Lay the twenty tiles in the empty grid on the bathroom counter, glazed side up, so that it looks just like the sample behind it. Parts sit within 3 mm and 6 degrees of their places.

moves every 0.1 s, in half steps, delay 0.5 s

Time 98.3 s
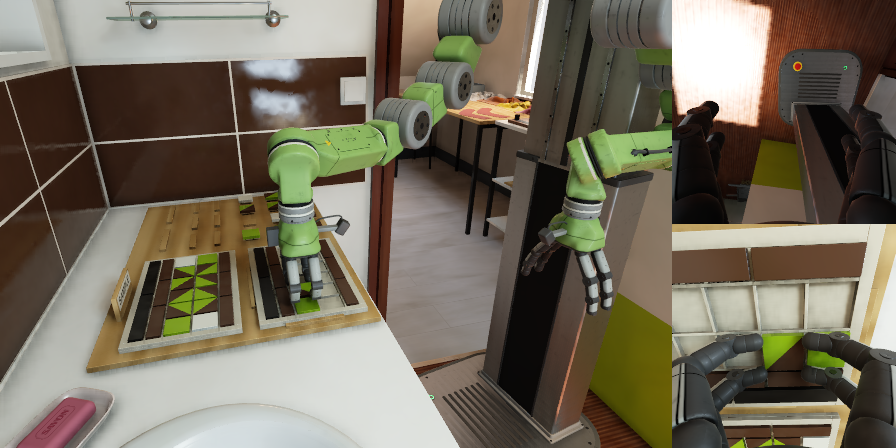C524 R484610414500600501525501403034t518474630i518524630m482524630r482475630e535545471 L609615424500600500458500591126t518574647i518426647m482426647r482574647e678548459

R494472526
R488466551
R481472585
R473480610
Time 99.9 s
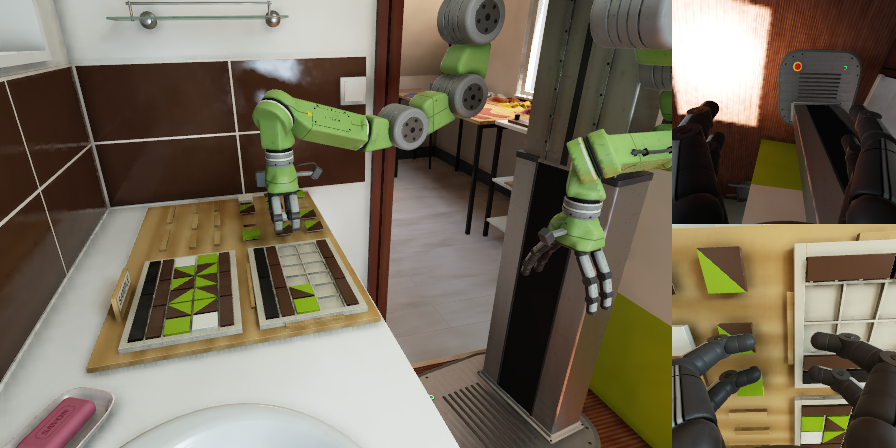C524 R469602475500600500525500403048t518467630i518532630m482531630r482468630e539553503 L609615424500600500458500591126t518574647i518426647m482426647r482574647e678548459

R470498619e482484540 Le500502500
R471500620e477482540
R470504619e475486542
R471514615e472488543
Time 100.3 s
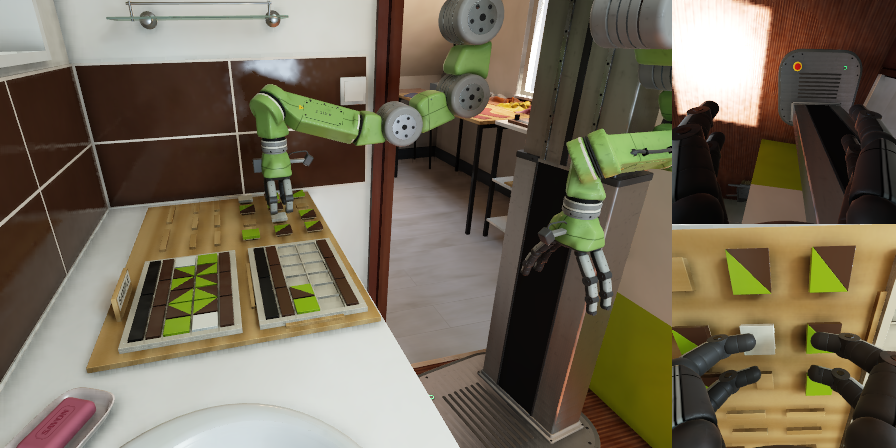C524 R463602500500600499526499403048t518467630i518532630m482531630r482468630e537553513 L609615424500600500458500591126t518574647i518426647m482426647r482574647e678548459

R478528592e478496534
R486536563
R494526530
R499508508
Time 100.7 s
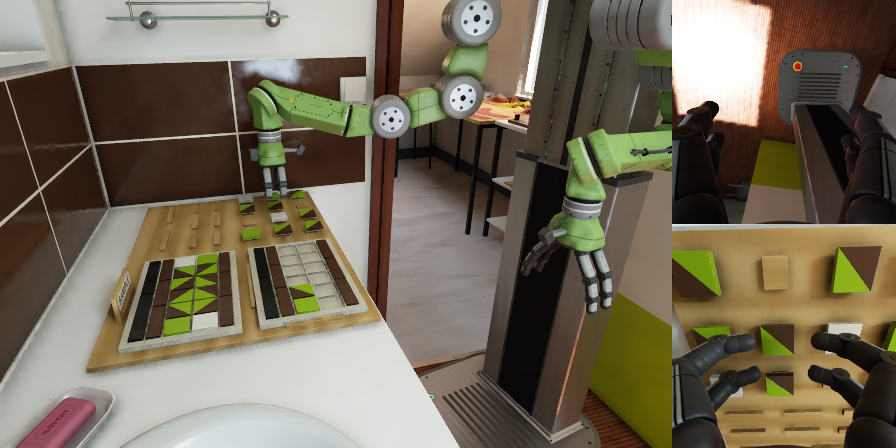C524 R456602526500600499526499403048t518467630i518532630m482531630r482468630e532550522 L609615424500600500458500591126t518574647i518426647m482426647r482574647e678548459

hold
hold
R503498499
hold
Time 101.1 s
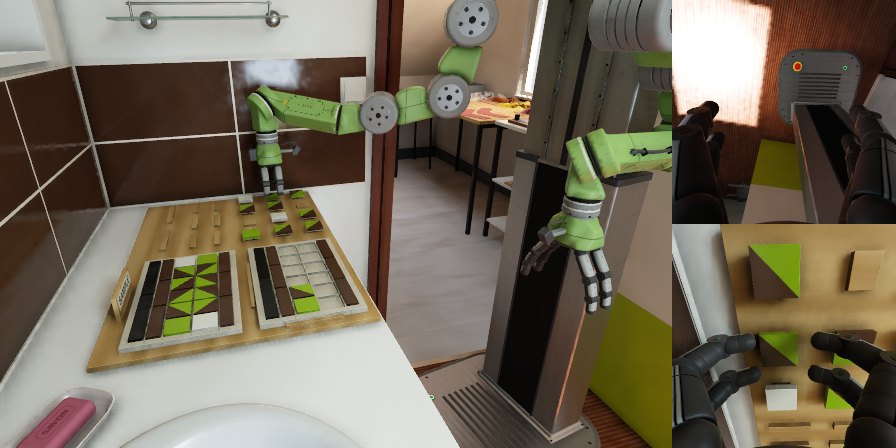C524 R453608540501600499526499403048t518467630i518532630m482531630r482468630e529549527 L609614425500600500458500591126t518574647i518426647m482426647r482574647e678549459

hold
R501498496
hold
hold
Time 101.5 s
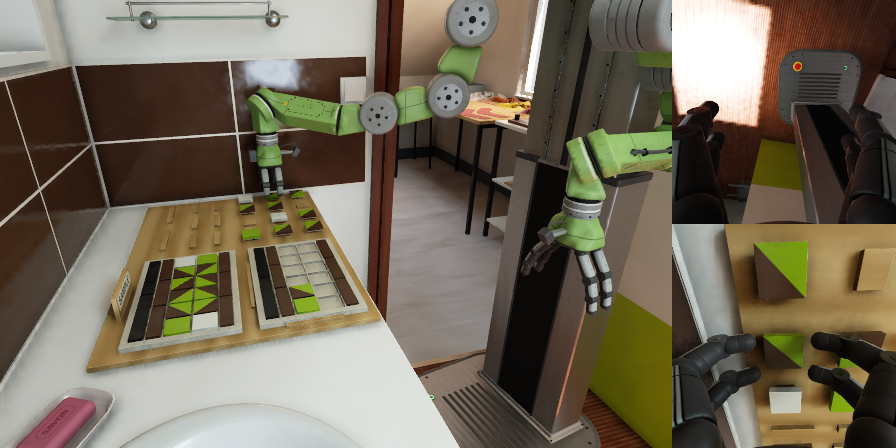C524 R453609541500600500526500403048t518467630i518532630m482531630r482468630e528549528 L609615424500600500458500591126t518574647i518426647m482426647r482574647e678549459

hold
R502506501t500506500i500494500m500495500r500505500
R502512501t500511500i500489500m500490500r500511500
R500510500t500501500i500498500m500498500r500502500
R500502500t500503499i500494498m500494498r500506498
Rt500502499
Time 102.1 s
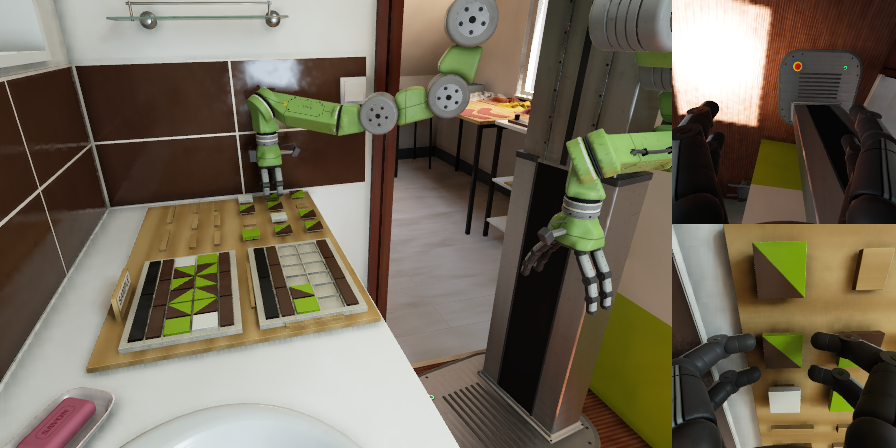C524 R453609540500600500526500403048t518467630i518532630m482531630r482468630e529549527 L609615424500600500458500591126t518574647i518426647m482426647r482574647e678549459

Ri500495499m500495499
hold
Ri500496499m500495499r500505499
Rt500503499i500495499
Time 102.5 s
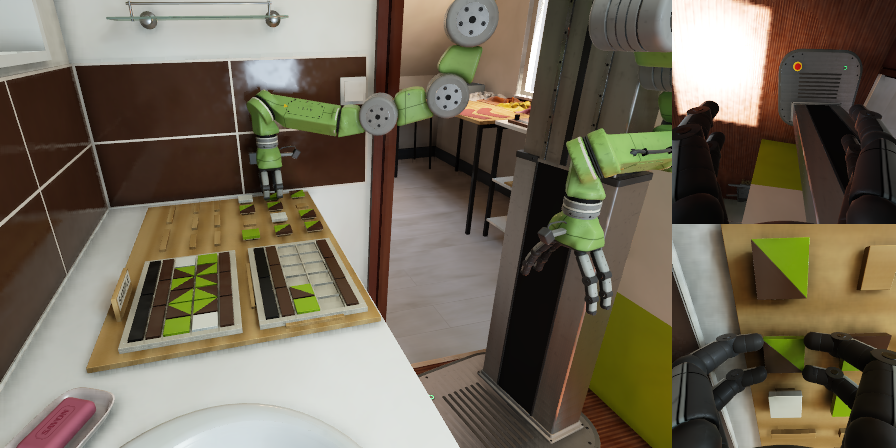C524 R453611540500600500526500403037t518473630i518526630m482526630r482474630e528550527 L609615424500600500458500591126t518574647i518426647m482426647r482574647e678549459

R502498501i500494498m500494498r500506498
R503488499
R502476494
R508466475
R514464448499500502500
R523470415
R530480387r500506498
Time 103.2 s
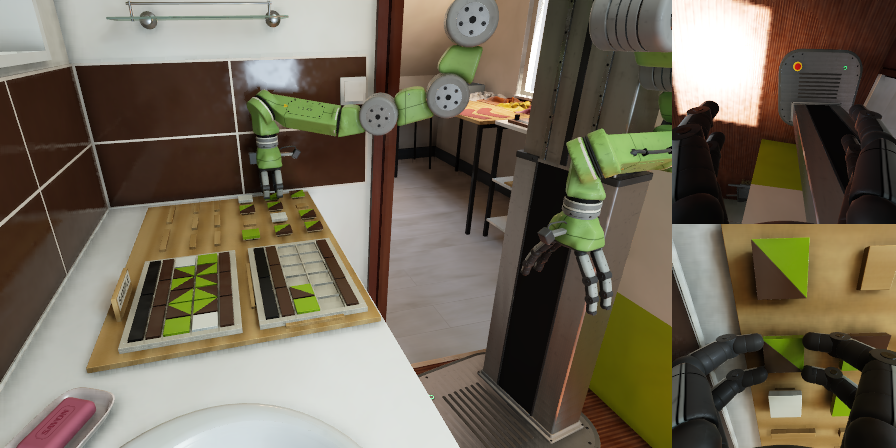C524 R453610540500600500526500403034t518475630i518524630m482525630r482475630e528550527 L609615424500600500458500591126t518574647i518426647m482426647r482574647e678549459

R534490378498500499500
R534496378497500501500
R532498377
R533500375496500500500
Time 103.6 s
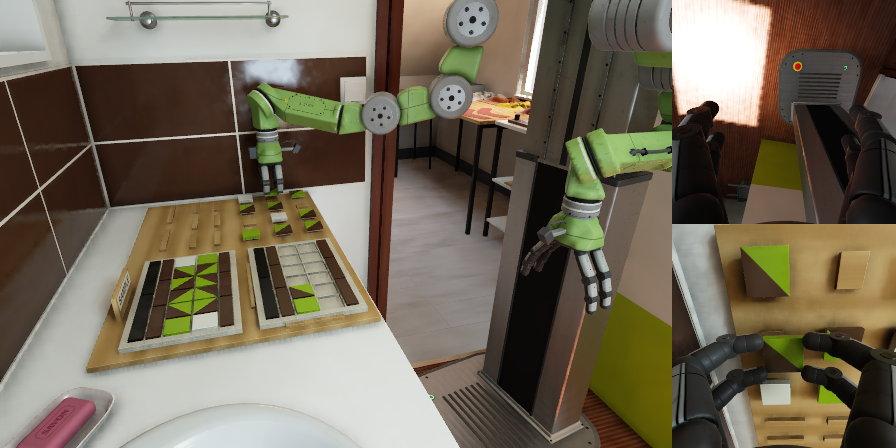C524 R454605535499600500526500403034t518475630i518524630m482525630r482475630e530549525 L609614424500600500458500591126t518574647i518426647m482426647r482574647e678549459

R534500378
R534500378
R534498378497500501500
R532498377
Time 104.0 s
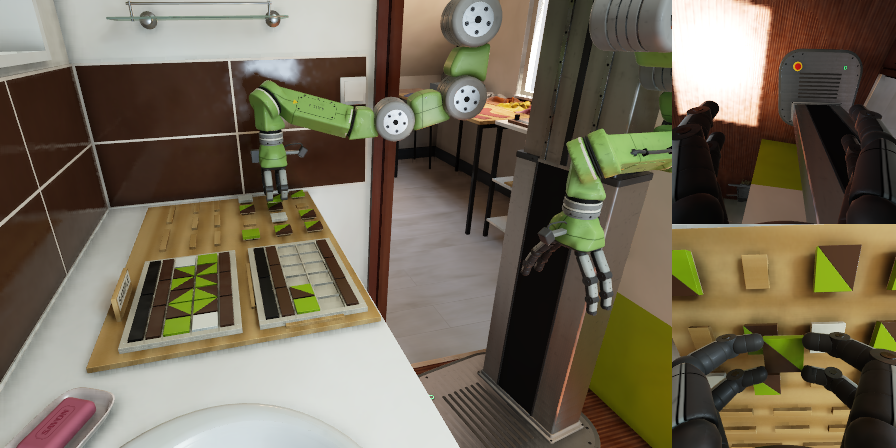C524 R461602508498600499525500403034t518474630i518524630m482524630r482475630e538553514 L609615424500600500458500591126t518574647i518426647m482426647r482574647e678549459

R533500380496500500500
R531498379e501490455
R533498380496500500500
R534500378
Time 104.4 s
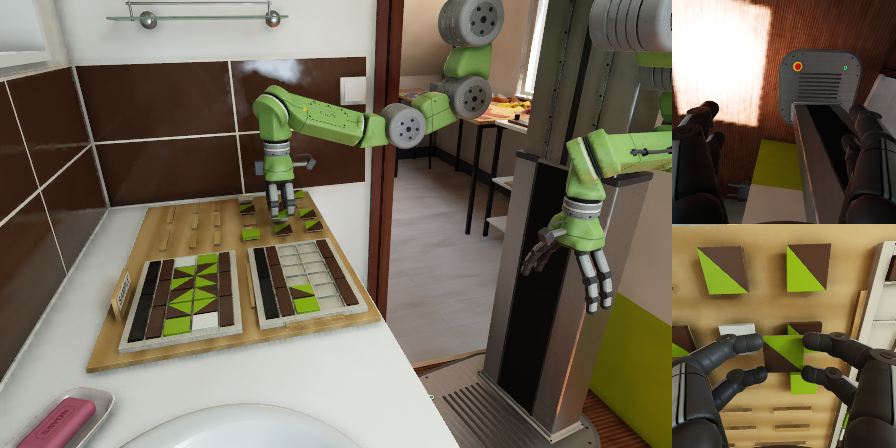C524 R467602482498600498525499403034t518474630i518524630m482524630r482475630e541554505 L609615424500600500458500591126t518574647i518426647m482426647r482574647e678549459

R533506380497500501500
R530508383497500503500
R525518406
R517526436
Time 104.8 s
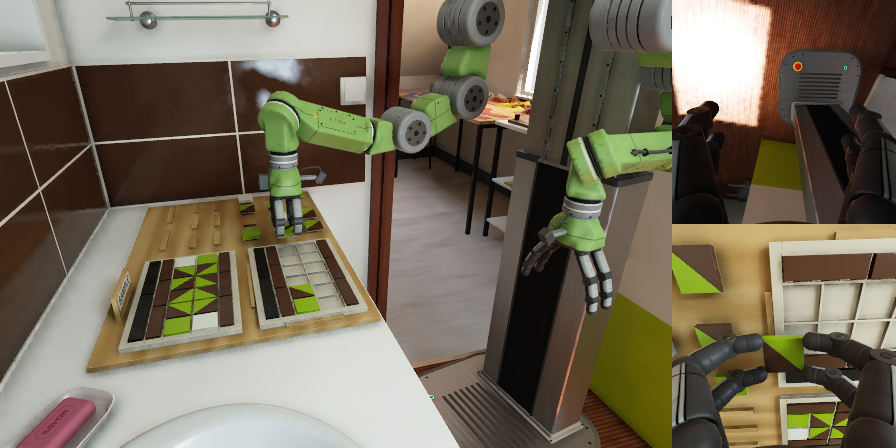C524 R473602459497600497525498403034t518474630i518524630m482524630r482475630e541554498 L609615424500600500458500591126t518574647i518426647m482426647r482574647e678548459

R508520469
R503506493496500500500
R501498503
hold
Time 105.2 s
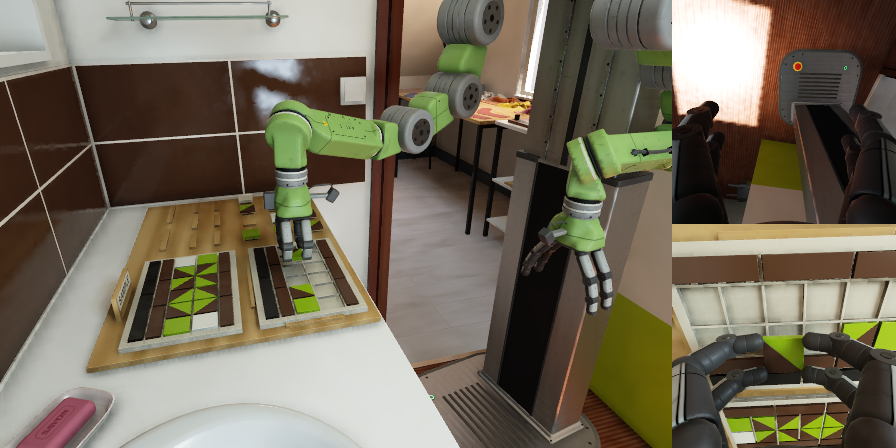C524 R480604431496600496525497403034t518474630i518524630m482524630r482475630e539551483 L609615424500600500458500591126t518574647i518426647m482426647r482574647e678548459

hold
hold
R499500502
hold
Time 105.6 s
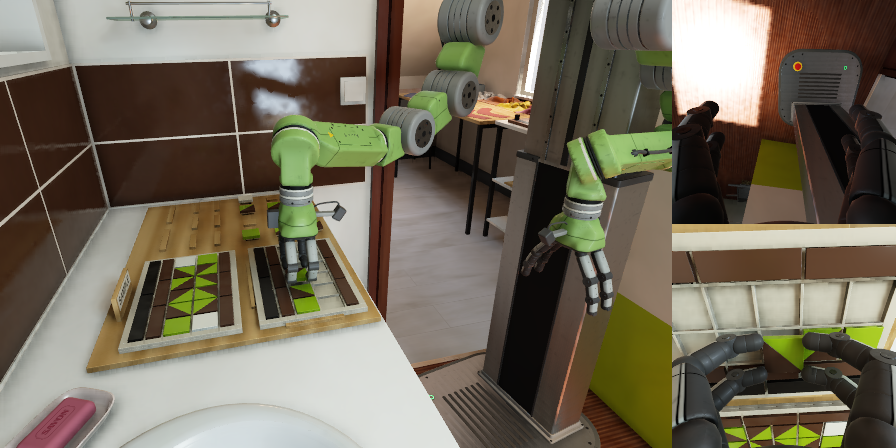C524 R482607424496600494525495403034t518474630i518524630m482524630r482475630e539552481 L609615424500600500458500591126t518574647i518426647m482426647r482574647e678548459

hold
hold
R500504504
R502510505500498500500
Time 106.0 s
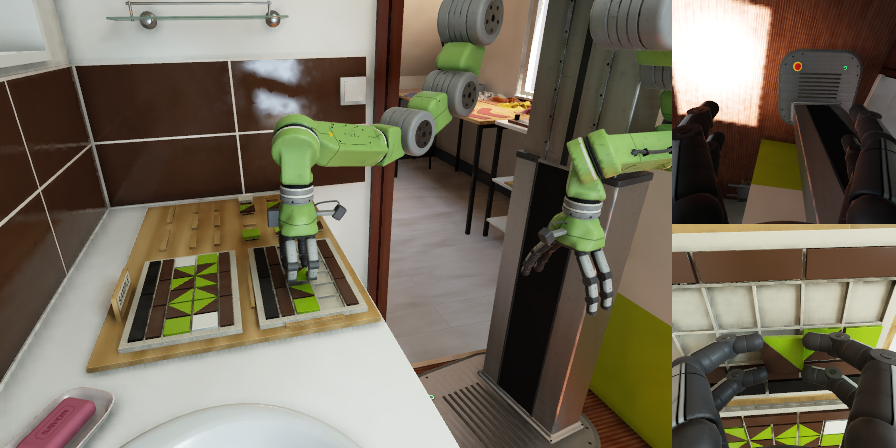C524 R481607425496600494525495403034t518474630i518524630m482524630r482475630e539552482 L609615424500600500458500591126t518574647i518426647m482426647r482574647e678548459

R504512506
R505510504503500499500
R502506501508500497500
R500502500511500494500
R500498500509500495500
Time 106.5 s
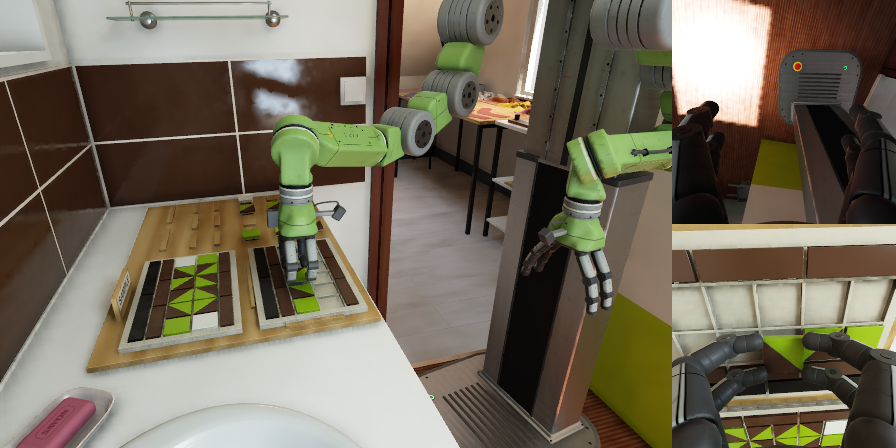C524 R481608425496600494525495403034t518474630i518524630m482524630r482475630e539552482 L609615424500600500458500591126t518574647i518426647m482426647r482574647e678548459

hold
hold
hold
hold
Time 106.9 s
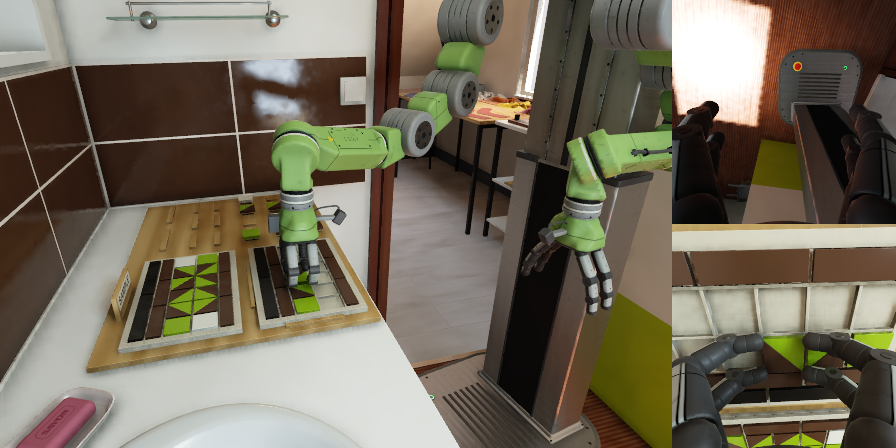C524 R482610425498600498526498403034t518474630i518524630m482524630r482475630e538550480 L609615424500600500458500591126t518574647i518426647m482426647r482574647e678548459

Ri500496499m500496499r500504499
Rt500501500i500499500m500498500r500502500
Rt500499500i500501500m500501500r500499500
Rt500498500r500498500
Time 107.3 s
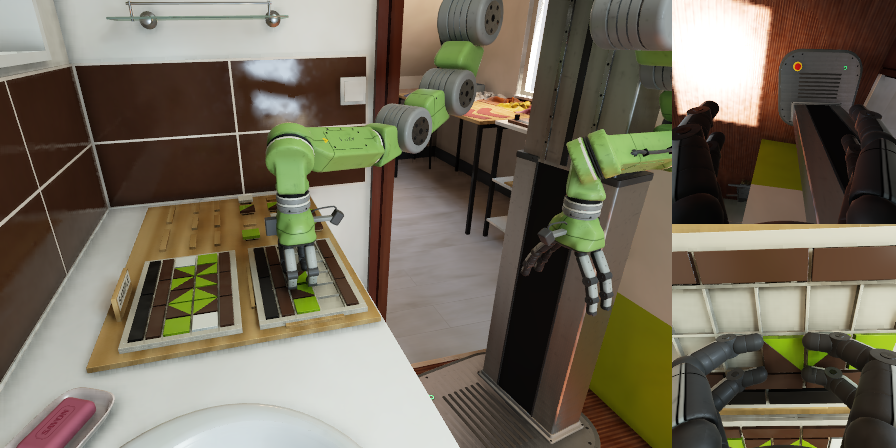C524 R482610425500600500526500403034t518474630i518524630m482524630r482475630e537549479 L609615424500600500458500591126t518574647i518426647m482426647r482574647e678548459

Rt500497500i500503500m500503500r500497500
Rt500494500i500507500m500507500r500494500
R502490501
R500480504
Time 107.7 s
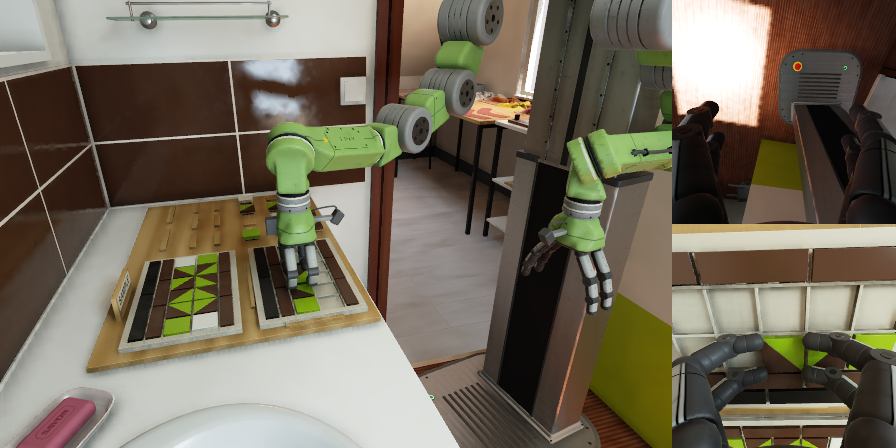C524 R482610425500600500526500403034t518474630i518524630m482524630r482475630e537549479 L609615424500600500458500591126t518574647i518426647m482426647r482574647e678548459

R495470524
R489468549
R481472579i500501501m500500501
R477480601r500499501
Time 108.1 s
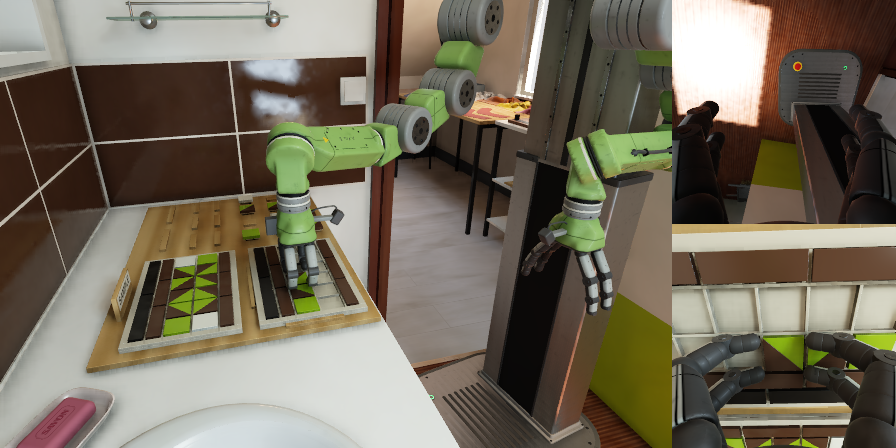C524 R482609425500600500526500403045t518469630i518530630m482530630r482470630e537549479 L609615424500600500458500591126t518574647i518426647m482426647r482574647e678548459

R473488610
R472496612
R472500612
R472502612
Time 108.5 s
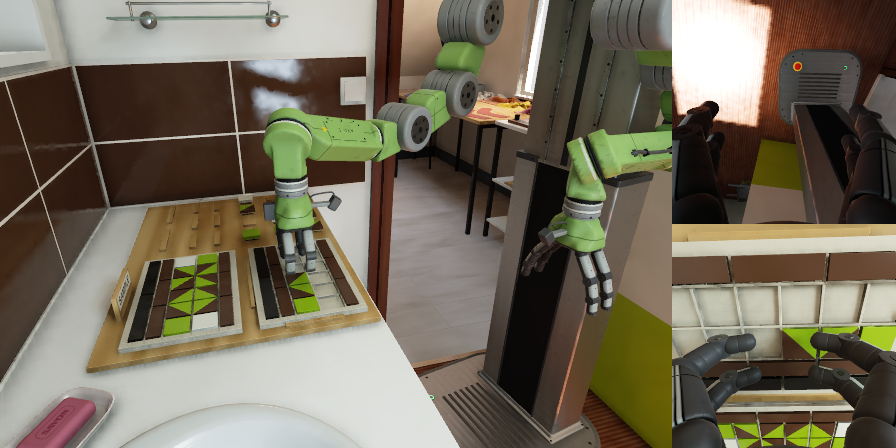C524 R480604432499600500526500403048t518468630i518532630m482532630r482469630e537549482 L609615424500600500458500591126t518574647i518426647m482426647r482574647e678548459

R473506610e503500546 Le502500501
R475514606
R478528586
R484536561
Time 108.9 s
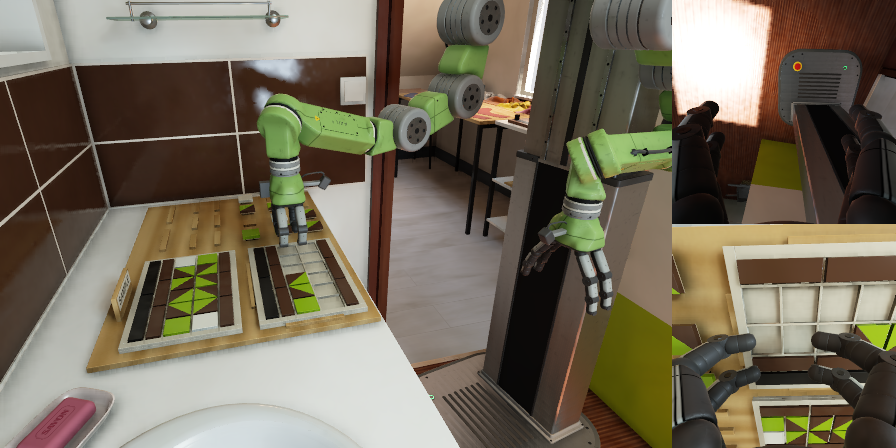C524 R474602457500600499526500403049t518468630i518533631m482532631r482468631e539553496 L609615424500600500458500591126t518574647i518426647m482426647r482574647e678548459

R493526529
hold
hold
hold
